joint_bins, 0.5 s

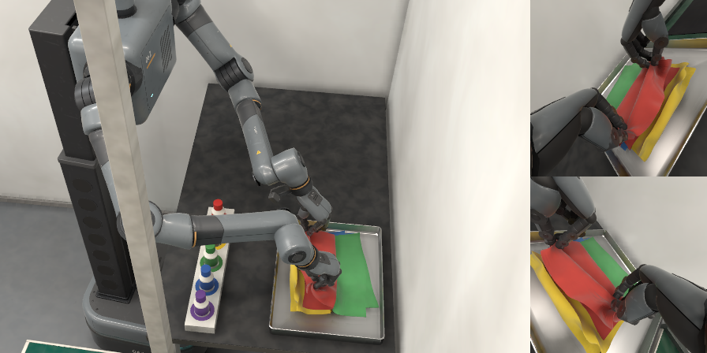R joints 26 48 -40 83 55 -48 -2, 612 -282 79, -9 -6 -99, 87 49 -10, 0, tips 22 47 120, 25 60 124, 6 42 122, -14 43 56. L joints 41 3 -63 67 12 -63 58, 565 -121 76, -10 1 -99, -97 24 10, 0, tips 17 -35 123, 24 -48 124, 6 -47 121, -14 -43 56. Torso joints 795. Base. Camera 650 -1233 1492, -13 66 -74, 98 22 2

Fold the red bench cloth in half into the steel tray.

127 124 128 121 130 136 122 0 128 128 128 128 128 128 128 128 128 128 128 128 127 126 125 121 123 135 131 0 128 128 128 128 128 128 128 128 128 128 128 128 128 128 128 128
